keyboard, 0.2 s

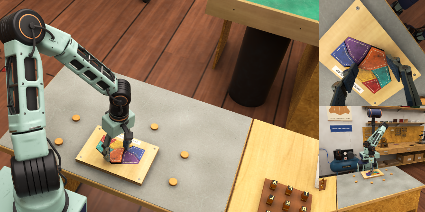R -30 1165 912, -1 100 0, -74 -1 -67, 74. Base. Camera 1209, 7 71 70, 99 -10 0

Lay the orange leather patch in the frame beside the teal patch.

> f2 x6
